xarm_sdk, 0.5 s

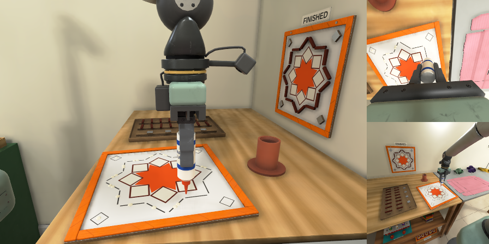R 511 85 874, 0 -1 -100, 0 -100 1, 29. Base. Camera 492 -230 1024, 5 96 -29, 100 -5 -1
arm.set_servo_cartesian([511.0, 85.3, 873.7, 179.6, -0.2, 0.1])
arm.set_gripper_position(228)
base.move(0.0, 0.0, 0.0)

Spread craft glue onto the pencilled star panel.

arm.set_servo_cartesian([551.7, 85.7, 872.8, 179.7, -0.2, 0.1])
arm.set_gripper_position(206)
base.move(0.0, -0.2, 0.0)
